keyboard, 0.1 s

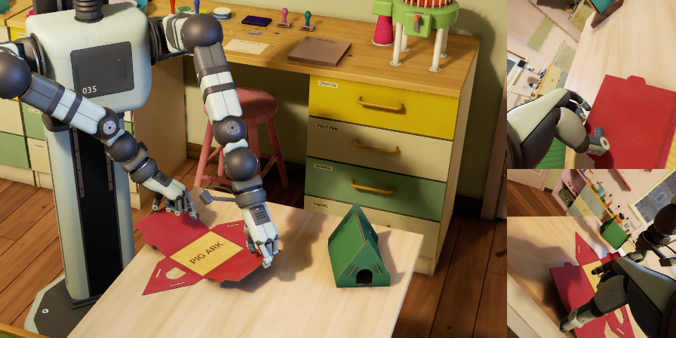R -167 1001 1490, 8 100 2, 96 -7 -28, 62, tips 15 -14 102, 13 84 105, 5 37 62, -8 34 55. L 18 1004 1327, 3 100 3, -45 -1 89, 22, tips 13 -16 90, 14 -63 91, 5 -37 62, -8 -34 55. Base. Camera 1046, 0 51 86, 100 -1 0

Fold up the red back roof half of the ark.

R> x14 thumb -1 2 0 L> x3
